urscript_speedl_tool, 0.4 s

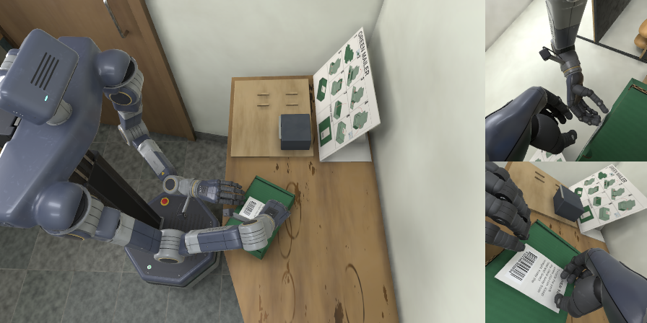R 8 1076 339, 1 100 2, 52 -2 86, 26, tips 15 26 124, 21 68 125, 4 67 125, -12 68 121, -28 70 109. L -93 1046 394, 93 36 -5, -32 86 40, 18, tips 15 -30 124, 21 -63 126, 5 -63 126, -13 -64 121, -28 -66 109. Base. Camera 2022, -7 89 46, 100 8 0

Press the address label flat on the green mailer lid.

speedl(in_tool([0.027, 0.002, -0.003, 0.00, 0.00, 0.00]), a=5) # right
rq_move(181) # right
set_thumb([0.000, 0.000, 0.000]) # right
set_index([0.000, 0.000, 0.000]) # right
set_middle([0.000, 0.000, 0.000]) # right
set_ring([0.000, 0.000, 0.000]) # right
set_little([0.000, 0.000, 0.000]) # right
speedl(in_tool([-0.043, -0.001, -0.030, -0.16, 0.02, -0.02]), a=5) # left
rq_move(206) # left
set_thumb([0.000, 0.000, 0.000]) # left
set_index([0.000, 0.000, 0.000]) # left
set_middle([0.000, 0.000, 0.000]) # left
set_ring([0.000, 0.000, 0.000]) # left
set_little([0.000, 0.000, 0.000]) # left
set_base([0.000, 0.000, 0.000])
